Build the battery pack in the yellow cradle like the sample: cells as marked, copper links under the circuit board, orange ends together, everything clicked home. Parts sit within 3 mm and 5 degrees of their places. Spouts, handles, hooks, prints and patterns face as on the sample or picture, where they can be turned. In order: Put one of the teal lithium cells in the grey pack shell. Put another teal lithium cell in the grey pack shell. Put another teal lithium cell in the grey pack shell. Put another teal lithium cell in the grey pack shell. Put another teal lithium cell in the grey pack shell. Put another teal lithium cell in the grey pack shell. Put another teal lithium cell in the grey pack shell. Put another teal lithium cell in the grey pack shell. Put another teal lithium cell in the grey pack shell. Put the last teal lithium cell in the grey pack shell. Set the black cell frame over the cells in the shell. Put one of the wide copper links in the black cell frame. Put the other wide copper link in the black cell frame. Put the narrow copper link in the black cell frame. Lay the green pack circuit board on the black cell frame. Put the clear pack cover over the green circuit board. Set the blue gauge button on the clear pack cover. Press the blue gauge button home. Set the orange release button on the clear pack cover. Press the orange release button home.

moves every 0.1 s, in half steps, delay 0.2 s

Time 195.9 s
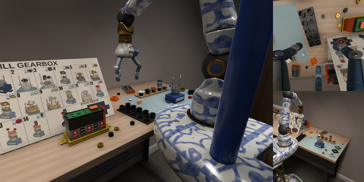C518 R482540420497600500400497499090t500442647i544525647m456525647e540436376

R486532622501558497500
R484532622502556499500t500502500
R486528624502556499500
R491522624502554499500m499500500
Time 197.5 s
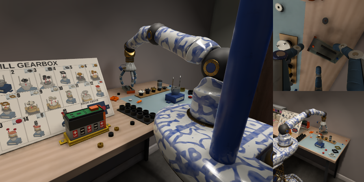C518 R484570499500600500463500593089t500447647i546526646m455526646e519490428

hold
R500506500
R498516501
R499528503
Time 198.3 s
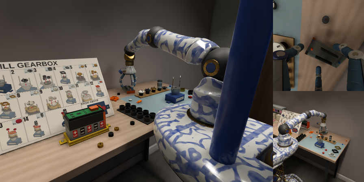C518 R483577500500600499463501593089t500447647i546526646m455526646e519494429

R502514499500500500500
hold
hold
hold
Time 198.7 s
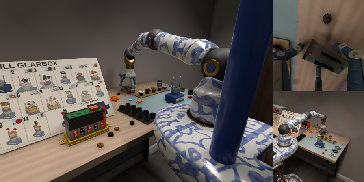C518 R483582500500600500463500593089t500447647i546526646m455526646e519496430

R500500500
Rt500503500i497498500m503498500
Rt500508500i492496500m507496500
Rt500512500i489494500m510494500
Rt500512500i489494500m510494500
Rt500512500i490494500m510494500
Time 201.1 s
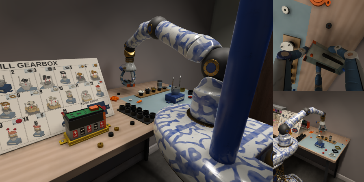C518 R484567494500600500456500590061t500463645i533520646m466520646e520481424

R515452385497458499500
R515456385497456499500i454474469m547474469
R516458384499452498500
R514458383499448498500
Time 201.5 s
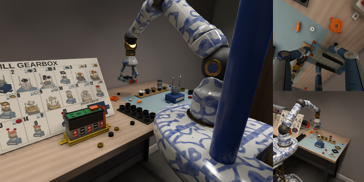C518 R486556471500600501433499574061t500463645i533520646m466520646e524457407

R511460382497448499500
R509462382497448499500
R505466382499446496500
R495470379499446496500
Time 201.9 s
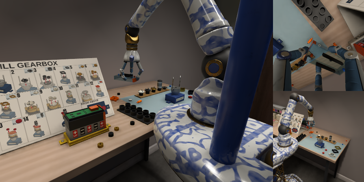C518 R489547445499600501410499544061t500463645i533520646m466520646e534442389

R485474379497446499500
R473480382497446499500
R461486386497448499500
R448496389497450499500
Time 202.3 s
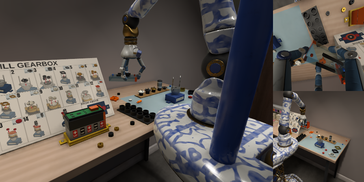C518 R488540419500600501400500505061t500463645i533520646m466520646e543435374

R437504394497452499500
R427514402498456501500t500536484i453475469m547475469
R419522409498460501500
R419530420498466501500
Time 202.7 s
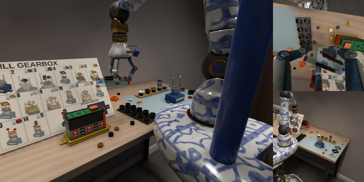C518 R477539395501600501405501467061t500463645i533520646m466520646e542435369

R426538432498472501500
R442544452499478503500
R460546469499484503500
R479536485499492503500
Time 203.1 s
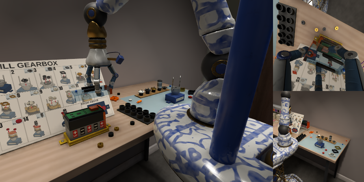C518 R460545378501600500417501444061t500463645i533520646m466520646e529439371

R492524497499496503500
R500512500
R500504500500500500500
hold
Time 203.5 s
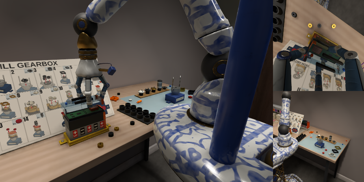C518 R455553374500600500422500437061t500463645i533520646m466520646e521443373

hold
R504504505497500503500
R507510506495498504500
R504518505
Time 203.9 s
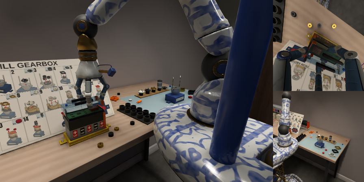C518 R455554374501600500422501437061t500463645i533520646m466520646e521443373

R501524502
R500520500
R502514499
hold
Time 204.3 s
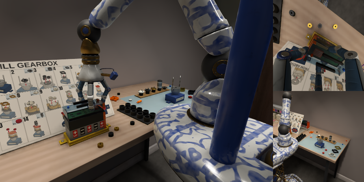C518 R455558374499600498423498437061t500463645i533520646m466520646e520444375

hold
Ri453476469m548476469
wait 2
R500502500
R500504500
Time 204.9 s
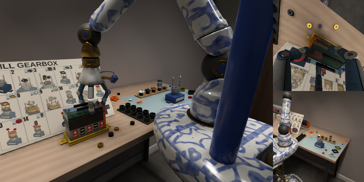C518 R456560374499600498423498437061t500463645i533520646m466520646e519444375

R500508500
R500512500
R498516501
R498520501
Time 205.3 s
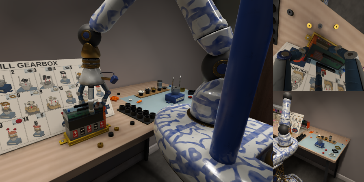C518 R456560374499600498423498437061t500463645i533520646m466520646e519444375

R497524499t500537483i455473471m546473471
R497526499
R498528501
R498530501
hold
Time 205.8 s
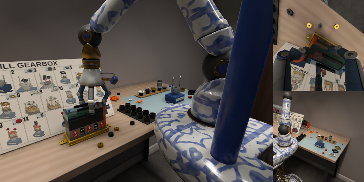C518 R456561375498600498423498437060t500463645i533520645m466520645e518445375

hold
R500520500
R500512500
R500504500
R500500500
R500500500
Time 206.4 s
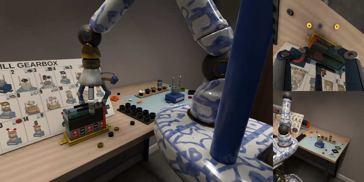C518 R456561375499600498423498437060t500463645i533520645m466520646e519445375

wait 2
Rt500520494i474485490m526485490
Rt500499500i499500500m501500500
Ri501500500m499500500
Rt500499500i501500500m499500500
Rt500499500i501500500m499500500
Rt500498500i501501500m499501500
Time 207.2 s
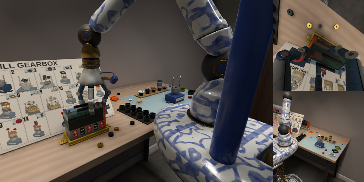C518 R456560374499600498423498437065t500461645i536521646m464521646e519444375

Rt500491500i507504500m493504500
Rt500488501i509506500m491506500
Rt500491501i507504500m494504500
Ri504502501
hold
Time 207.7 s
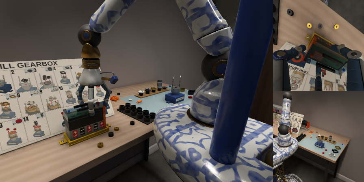C518 R456561374499600498423498437083t500451646i543525646m457525646e519444375

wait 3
R500490500t500506500i495497499m505497500
R500478500t500512500i491495499m510494500
R500462500t500512500i490494500m511494500
R503452501t500512500i490494500m510494500
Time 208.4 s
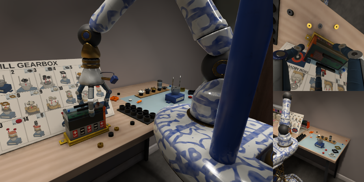C518 R455560375499600498423498437085t500450646i544526647m456525646e519444375

R507446506500504500500t500512500i490494500m510494500
R512448515500506500500t500512500i490494500m510494500
R526462533500508500500t500512500i490494500m510494500
R542476552499512498500t500505500i490494500m509495500
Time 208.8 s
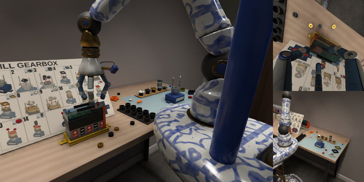C518 R456550375498600498422498438055t500466646i532519646m469518646e525441373

R560494571499518498500t500504500i496498500m504498500
R572510583501524497500i496498500m503498500
R574526589501528497500t500509497i491495496m509495496
R568536591502528499500t500501500i498499500m501499500
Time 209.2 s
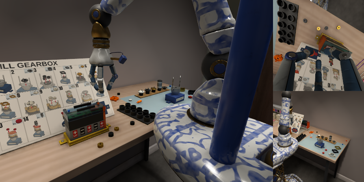C518 R465544386498600498416498445033t500476646i522512646m479512646e534437373

R555544590502526499500t500506498i492495497m508495497
R539546583499522498500t500496502i503502502m497502502
R523542570499516498500t500497501
R511534556502510499500
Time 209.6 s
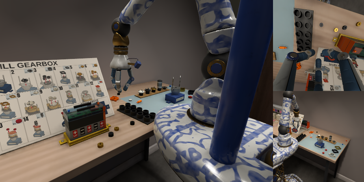C518 R480552405498600499407498463022t500481645i517510645m484509645e537437377

R504524537502506499500i502501501
R501514523
R502506510
R501502502
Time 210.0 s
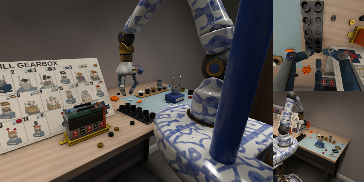C518 R483559417499600498404499472028t500478646i519511647m481511646e534441385

hold
hold
B500499500
B501492500
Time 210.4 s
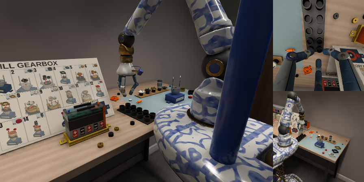C518 R483560419499600499404499472028t500478646i519511647m481511646e533441386

B503478500
B506464500
B508453500
B508448500
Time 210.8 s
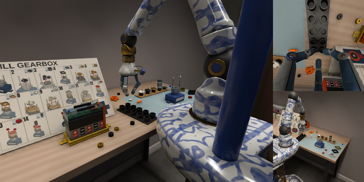C518 R488560422500600499404499472028t500478646i519511647m481511646e536441388

B508448500
B507454500
B505464500
B503477500
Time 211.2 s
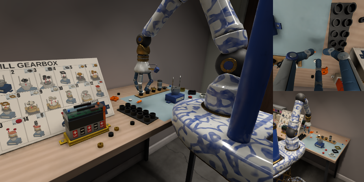C518 R505560437499600499404499472028t500478646i519511647m481511646e553441402

hold
hold
hold
hold
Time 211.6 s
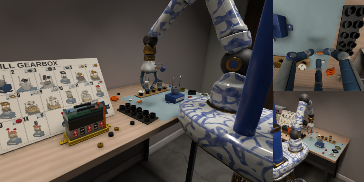C518 R512560443499600499404499472028t500478646i519511647m481511646e562441409

hold
hold
R504498509
R511496522500502500500
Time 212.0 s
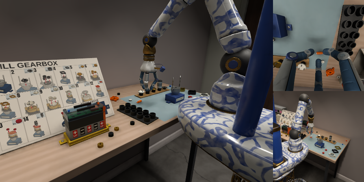C518 R512560442499600499404499472028t500478646i519511647m481511646e561441409

R520496539500504500500
R527494558500506500500
R538492580500510500500
R549492597500514500500
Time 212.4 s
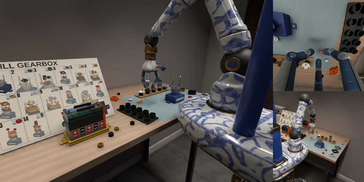C518 R515560449499600499403499474028t500478646i519511647m481511646e562441411

R556494605502516499500
R557498606502518499500
R560500608502520499500
R560502609502520499500
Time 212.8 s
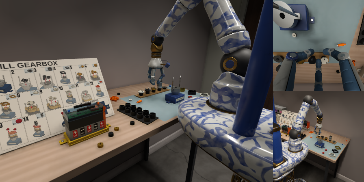C518 R526558470499600499401499484028t500478646i519511647m481511646e565444418

R562504609502522499500
R563504606502522499500
R563504606502522499500
R563504606502522499500
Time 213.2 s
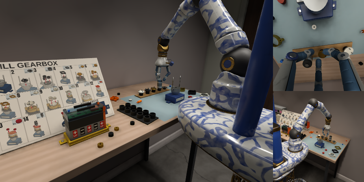C518 R539559493500600499400500500028t500478646i519511647m481511646e568450430

R562504607502522499500
R562504607502520499500
R561508605502518499500
R559516599503518501500
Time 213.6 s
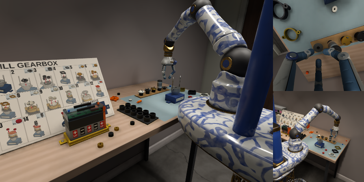C518 R554560516500600499401500517028t500478646i519511647m481511646e572461443

R549530586503516501500
R537544567502512499500
R521554543502508499500
R510556524503506501500
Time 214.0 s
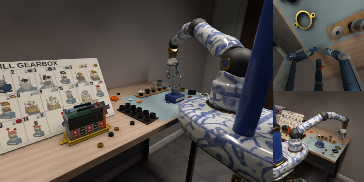C518 R566565536500600499404500528028t500478646i519511647m481511646e577480457

R503544512
R500528504502502499500
R500512500
hold
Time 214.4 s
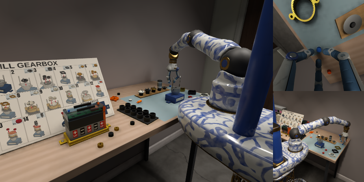C518 R568576541500600499405500532028t500478646i519511647m481511646e578493463

hold
hold
R496508500
R494516500
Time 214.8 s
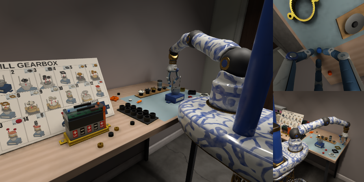C518 R568576541500600500405500532028t500478646i519511647m481511646e578493463

R494524502
R498528501
R500524500
R500516500
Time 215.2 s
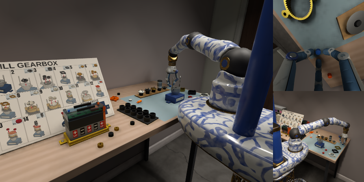C518 R567581541500600500405500532028t500478646i519511647m481511646e577496463

hold
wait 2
Rt500505500i495497500m504497500
Rt500511500i491495500m509494500
Rt500503499i496498498m504498498
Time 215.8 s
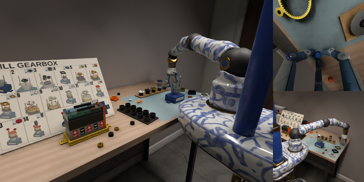C518 R567583541500600500405500532028t500478646i519511647m481511646e577497464

Rt500506497i491495496m509495496
Rt500508496i489493494m511494494
Rt500508497i489494495
hold
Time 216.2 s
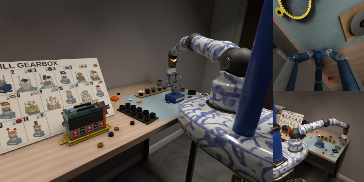C518 R567584541500600500405500532015t500484646i514508646m486508645e577497464

hold
R500490500
R500478500
R499462498
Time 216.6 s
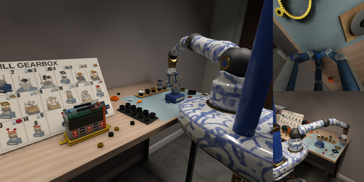C518 R567584541500600500405500532013t500486645i513507646m487507646e577497464

R496448495
R483442479
R469440461
R452442437
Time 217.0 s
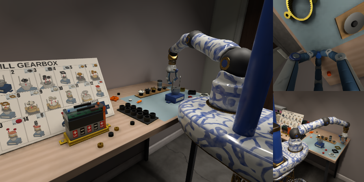C518 R567576541500600500405500532013t500486645i513507646m487507646e577493462

R436448420500498500500
R430458409
R428466404
R428472404
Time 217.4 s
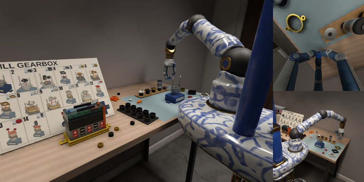C518 R557564529500600501405500532013t500486645i513507646m487507646e573473453

R425476403
R425480403
R427484402
R427486402
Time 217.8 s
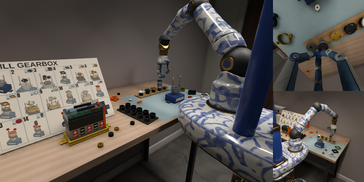C518 R540557508500600501405500532013t500486645i513507646m487507646e566458438

R429486401
R429488401e476474445
R428488399
R428490399
